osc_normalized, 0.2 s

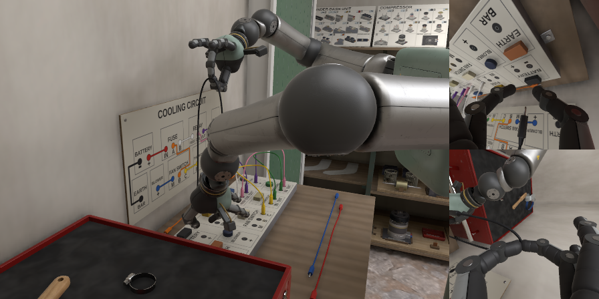R 565 -33 464, 29 86 -41, 14 39 91, 0, tips 0 -12 129, 23 78 145, 0 2 132, -23 78 145. L 579 -9 119, 21 -51 -84, 85 51 -10, 23, tips 0 21 144, 23 -103 129, 0 -20 146, -23 -102 129. Base. Camera 463 770 544, 8 -95 -29, -100 -9 1

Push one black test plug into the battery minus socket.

[0.000, 0.000, 0.000, 0.000, 0.000, 0.000, 0.99, 0.000, 0.000, 0.000, 0.000, 0.000, 0.000, 0.000, 0.000, 0.000, 0.000, 0.000, 0.000, 0.000, 0.000, 0.000, 0.000, 0.000, 0.000, 0.63, 0.000, 0.000, 0.000, 0.000, 0.000, 0.000, 0.000, 0.000, 0.000, 0.000, 0.000, 0.000, 0.000, 0.000, 0.000]
